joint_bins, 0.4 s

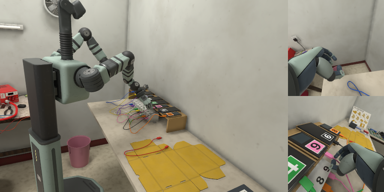R joints 113 -6 25 86 70 -14 108, 540 -247 105, 43 -17 -89, -36 -93 0, 1, tips 15 29 91, 15 48 92, 5 36 62, -8 34 55. L joints 138 -1 22 114 57 -2 101, 526 257 204, 50 0 -87, 0 -100 0, 11, tips 15 -23 90, 15 -56 92, 5 -37 62, -9 -34 55. Torso joints 751. Base. Camera -462 -1015 647, 72 61 -33, 66 -75 8

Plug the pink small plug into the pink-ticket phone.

125 121 119 113 125 113 127 0 128 130 127 129 126 127 128 128 127 128 128 128 127 128 128 127 128 128 128 36 128 128 128 128 128 128 128 128 128 128 128 128 128 128 128 128
